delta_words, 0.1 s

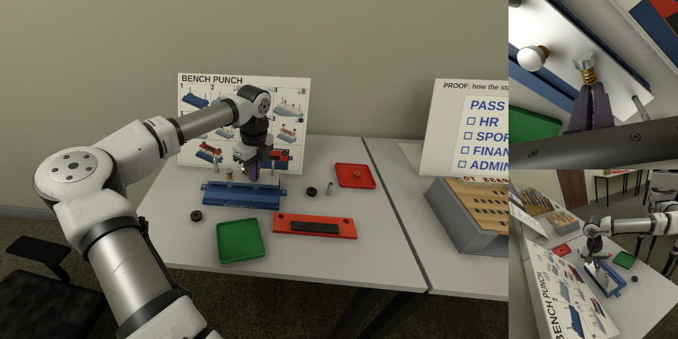R 0 453 512, 1 100 -1, 68 0 74, 4. Base. Head 5 40. Camera 516, 0 64 77, 100 0 0

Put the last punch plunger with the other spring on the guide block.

R down 2 close 4 B500500500 E500500
